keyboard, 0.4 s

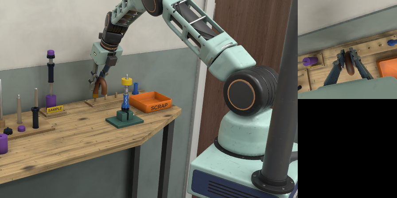R -163 543 1609, -26 91 32, 79 1 62, 20. Camera 624, 2 34 94, 100 -7 0

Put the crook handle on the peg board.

> a1 f17 w1 k1 l1 x19
